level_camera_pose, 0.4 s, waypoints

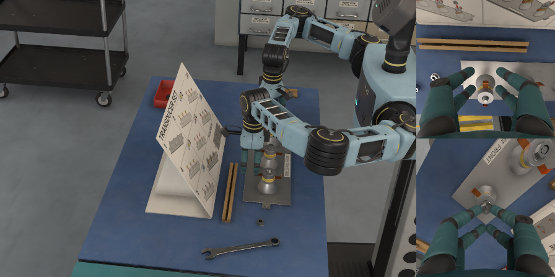R 217 1063 1638, 0 100 0, -79 0 -61, 12, tips 19 -13 131, 19 15 131, -19 7 128, -19 -7 128. L 143 1077 1390, 0 100 0, 10 0 100, 35, tips 18 26 131, 19 -26 131, -19 -26 131, -19 26 131. Base. Camera 1164, 1 58 82, 100 -2 0
R554766659500600500421500439012t500500500i500500500m500500500r500500500 L536769598500600500510500600035t500500500i500500500m500500500r500500500 B500500500

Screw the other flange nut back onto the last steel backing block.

R554766659500600500421500439000t500507497i500489496m500498499r500502499 L536762589500600500457500590035r500500499
